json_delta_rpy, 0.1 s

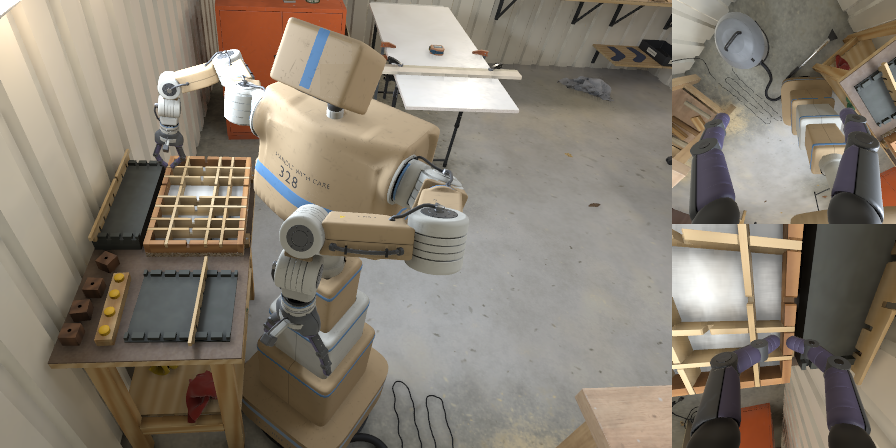R 17 -682 117, 11 -13 -98, 63 -76 17, 6, tips 0 -13 143, 0 10 143. L 403 210 336, 0 0 -100, 0 -100 0, 126, tips 0 75 146, 0 -74 147. Base. Camera 779 495 1137, -62 -37 -69, -58 81 8

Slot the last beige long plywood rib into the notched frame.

{"right": {"position": {"x": 21.2, "y": -6.5, "z": 0.5}, "rotation": {"roll": -1.7, "pitch": -0.9, "yaw": 0.0}, "grip": 0.08, "thumb": {"thumb_x": 0.0, "thumb_y": -12.1, "thumb_z": 5.0}, "index": {"index_x": 0.0, "index_y": 17.2, "index_z": 7.6}}}
